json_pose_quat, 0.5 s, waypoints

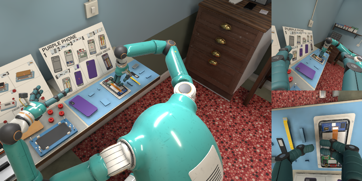R 484 -163 28, 2 -8 -100, 2 100 -8, 13, tips 0 -15 129, 12 15 132, -12 15 131. L 448 269 290, 42 -91 -7, -85 -42 31, 126, tips 0 75 145, 12 -74 147, -12 -74 147. Base. Camera -226 504 967, 47 -52 -72, -71 -70 4
{"right": {"position": [0.484, -0.163, 0.028], "rotation": [0.009, 0.009, 0.999, -0.038], "gripper": 0.013, "thumb": [0.000, -0.015, 0.129], "index": [0.012, 0.015, 0.132], "middle": [-0.012, 0.015, 0.131]}, "left": {"position": [0.448, 0.269, 0.290], "rotation": [0.454, 0.670, -0.292, 0.510], "gripper": 0.126, "thumb": [0.000, 0.075, 0.145], "index": [0.012, -0.074, 0.147], "middle": [-0.012, -0.074, 0.147]}, "base": [0.000, 0.000, 0.000]}

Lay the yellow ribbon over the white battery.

{"right": {"position": [0.463, -0.237, 0.020], "rotation": [0.005, 0.019, 1.000, -0.009], "gripper": 0.012, "thumb": [0.000, -0.015, 0.130], "index": [0.012, 0.014, 0.131], "middle": [-0.012, 0.014, 0.131]}}
